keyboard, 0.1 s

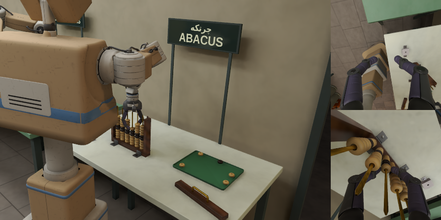R -140 586 1302, 0 100 0, -99 0 -16, 22, tips 0 -20 146, 0 19 147. L -558 428 1376, 0 100 0, 73 0 69, 39, tips 0 28 146, 0 -28 147. Base. Camera 712, 2 35 94, 100 -4 0

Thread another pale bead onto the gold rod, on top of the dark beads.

R> r2 w1 z6 thumb 0 -2 0 index 0 2 0 L> x1
